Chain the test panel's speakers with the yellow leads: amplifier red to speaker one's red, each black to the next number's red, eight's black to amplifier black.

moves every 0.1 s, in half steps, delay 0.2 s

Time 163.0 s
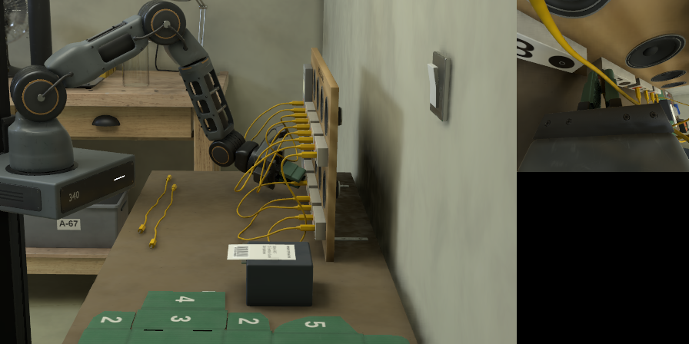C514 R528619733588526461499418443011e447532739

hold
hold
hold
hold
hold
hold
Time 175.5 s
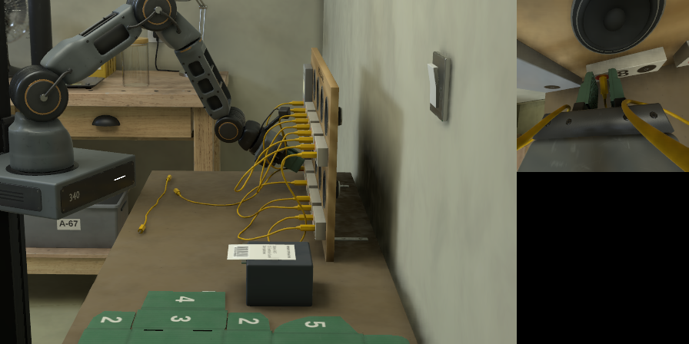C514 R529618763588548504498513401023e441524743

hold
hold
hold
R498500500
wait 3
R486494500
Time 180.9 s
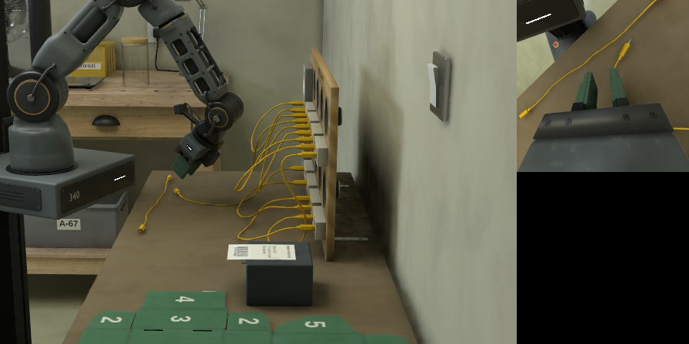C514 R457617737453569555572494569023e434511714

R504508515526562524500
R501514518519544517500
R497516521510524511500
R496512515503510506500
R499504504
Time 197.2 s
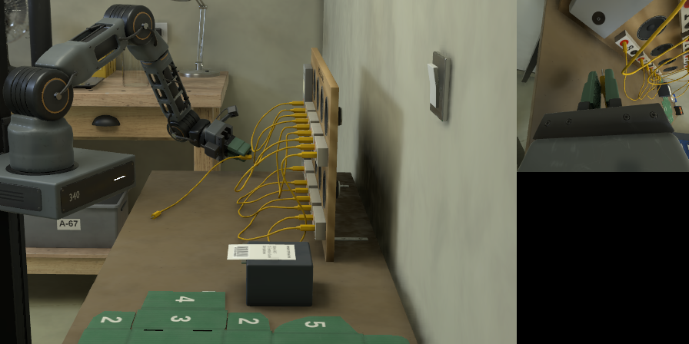C514 R505620794586528458499418442011e426539774

R580502495
R558500497
R534500497
hold
R502502498
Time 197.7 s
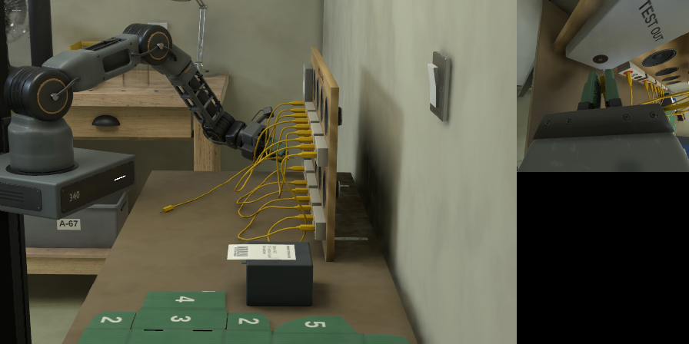C514 R522620794587528459499418443011e435548771

hold
hold
R506502499
R516502499500500502500
R520502499
R516500499
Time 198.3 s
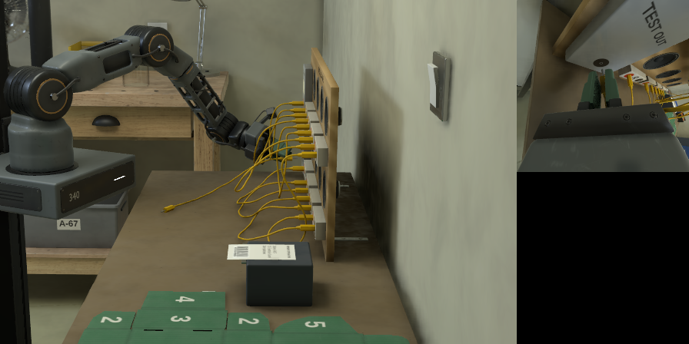C514 R523620793587528459499418443011e435549770

R512500500
R512500500
R510500498
R508500499500500500500
hold
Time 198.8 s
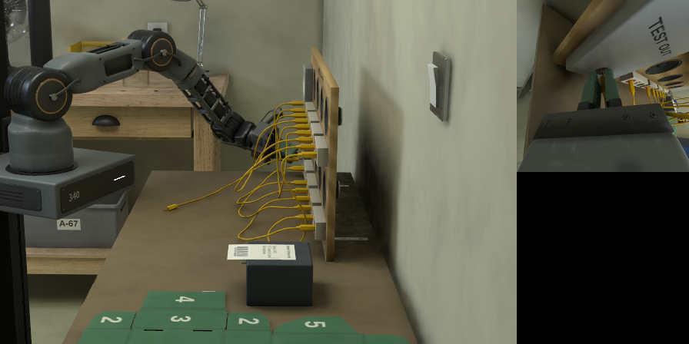C514 R527620793586529459500418443011e437551770

hold
R504500499
R512500498
R522500499
R526500498
R526500498
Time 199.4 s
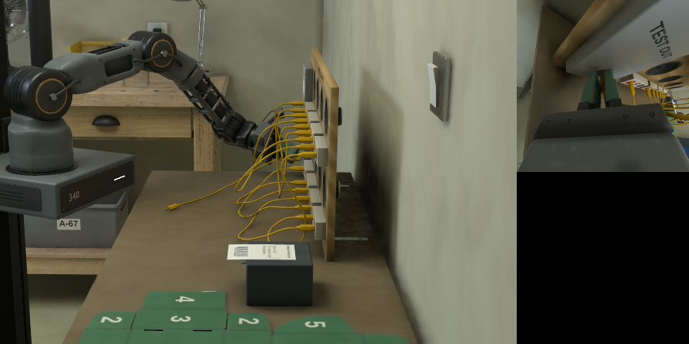C514 R528620793586529458500418443011e437553770

R516500499
R508500501
R508500499
hold
R508500499
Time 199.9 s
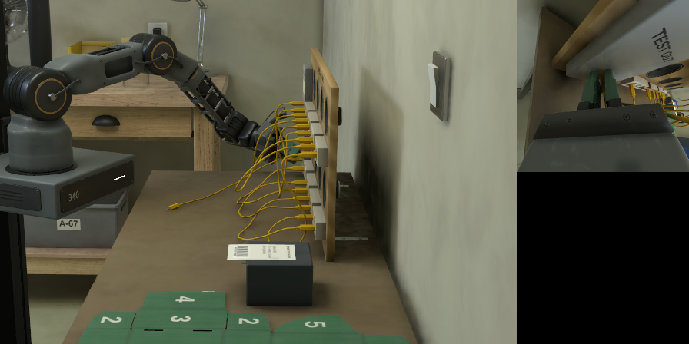C514 R529620793586529458500418443011e437553769

hold
R508500499500500500512
R506500499
R504500497
hold
hold
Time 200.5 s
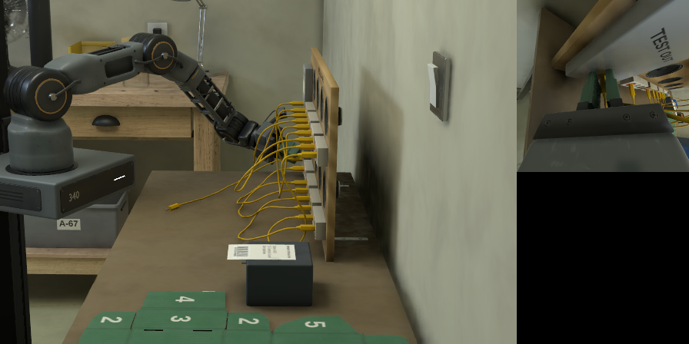C514 R529620793586528458499418443022e437552769

hold
hold
R487502506
R467498511
R440490516
R415486516
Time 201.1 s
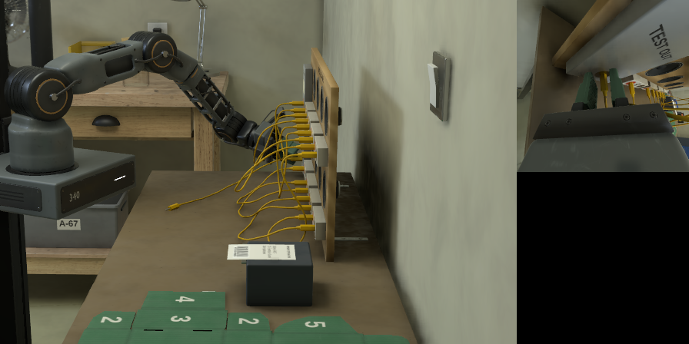C514 R524620795586529458500418443023e436550770

R397490512500500500500
R386492506
R385494502
R390496497502504498500
R412494480510516496500
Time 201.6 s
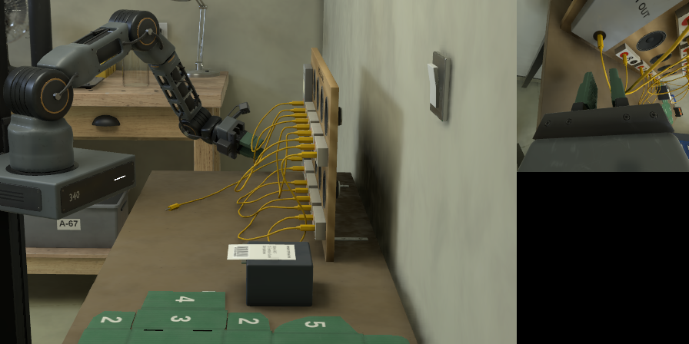C514 R494618797586529459500418442023e423537775

R437490459519530493500
R458486438530548485500
R469484422535562480500
R474484415537570478500
R472486415537572476500
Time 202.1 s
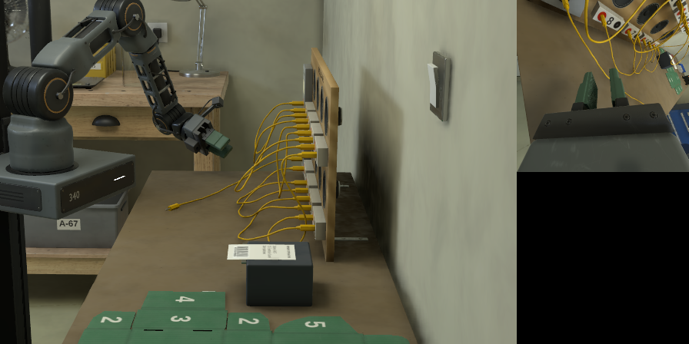C514 R481615785572532438471433431023e418530774

R471490418532574473500
R471490420526576472500
R469492420522578472500
R467494422520578473500
R470500424516578471500
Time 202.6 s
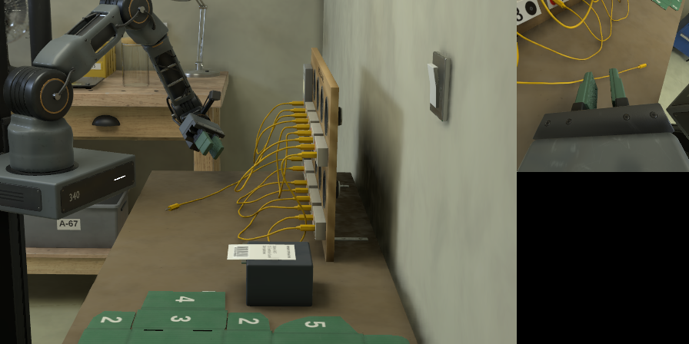C514 R473612762527541413416466457023e425525766

R470502428512580472500
R475508435506582475500
R480516440500580478500
R485526446495572481500
R486530450492562485500
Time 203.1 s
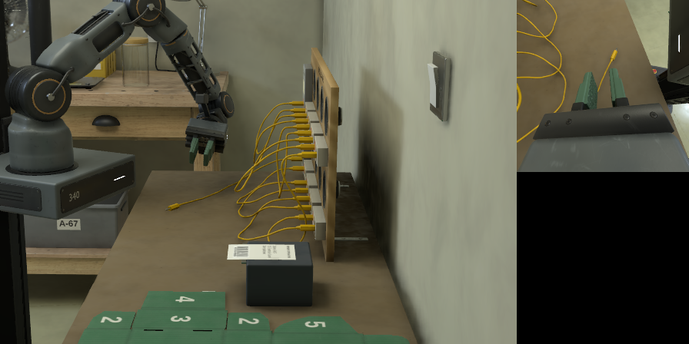C514 R466615742467550420406493534023e435525753

R485530460494540491500
R485526470497520496500
R490514485
R497504496
hold
